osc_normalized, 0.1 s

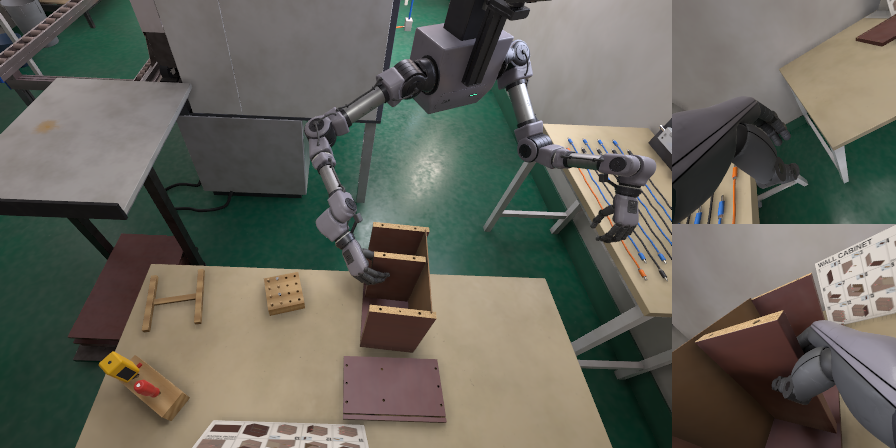R 530 -522 953, 41 76 -50, 88 -47 1, 12, tips 15 34 124, 22 60 126, 5 61 125, -12 61 121, -31 61 108. L 674 203 977, -6 -14 -99, -92 39 0, 36, tips 15 -21 124, 23 -72 125, 5 -72 125, -13 -73 121, -34 -74 109. Base. Camera 936 -885 1855, -55 26 -79, 39 92 3

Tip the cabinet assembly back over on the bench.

[0.000, 0.000, 0.000, 0.000, 0.000, 0.000, 0.74, 0.007, -0.009, 0.001, 0.000, 0.000, 0.000, 0.000, 0.000, 0.000, 0.000, 0.000, 0.000, 0.000, 0.008, -0.005, 0.000, 0.000, 0.000, 0.000, 0.000, 0.000, 0.24, 0.000, 0.000, 0.000, 0.000, 0.000, 0.000, 0.000, 0.000, 0.000, 0.000, 0.000, 0.000, 0.000, 0.000, 0.000, 0.000, 0.000, 0.000]
